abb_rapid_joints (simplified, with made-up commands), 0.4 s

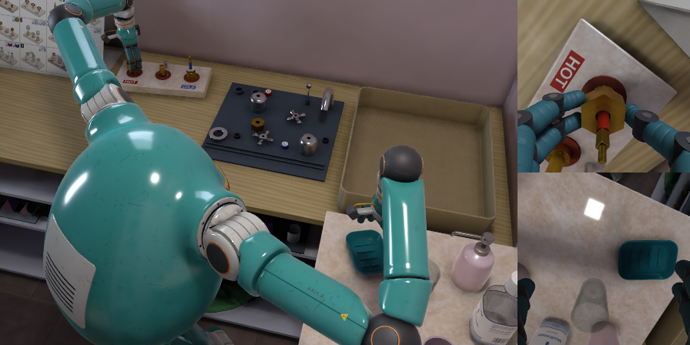R joints 10 94 42 127 -67 112 166, 303 -383 254, 0 1 -100, 50 87 0, 126, tips 0 -75 146, 12 74 147, -12 74 147. L joints 55 104 -63 62 -62 70 46, 373 706 72, 0 -1 -100, 26 96 -1, 32, tips 0 24 145, 12 -25 147, -12 -25 146. Torso joints 424. Base. Camera -335 -725 1187, 46 51 -73, 75 -66 1
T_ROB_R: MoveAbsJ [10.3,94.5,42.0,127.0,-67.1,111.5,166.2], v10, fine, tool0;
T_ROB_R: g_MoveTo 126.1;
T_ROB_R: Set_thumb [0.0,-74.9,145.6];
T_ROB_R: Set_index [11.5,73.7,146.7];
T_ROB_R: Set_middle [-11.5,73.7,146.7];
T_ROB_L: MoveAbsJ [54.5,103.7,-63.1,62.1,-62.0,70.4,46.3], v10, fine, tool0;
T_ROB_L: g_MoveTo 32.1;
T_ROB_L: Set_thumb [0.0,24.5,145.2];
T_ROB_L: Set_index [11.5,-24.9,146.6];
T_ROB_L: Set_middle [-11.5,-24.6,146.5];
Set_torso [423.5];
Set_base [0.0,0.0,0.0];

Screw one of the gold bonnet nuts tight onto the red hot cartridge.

T_ROB_R: Set_index [11.5,73.6,146.8];
T_ROB_R: Set_middle [-11.5,73.6,146.8];
T_ROB_L: MoveAbsJ [51.7,103.6,-59.8,62.1,-62.3,70.5,-6.1], v40, fine, tool0;
T_ROB_L: g_MoveTo 17.4;
T_ROB_L: Set_thumb [0.0,9.2,139.9];
T_ROB_L: Set_index [11.5,-11.7,142.9];
T_ROB_L: Set_middle [-11.5,-11.7,142.7];
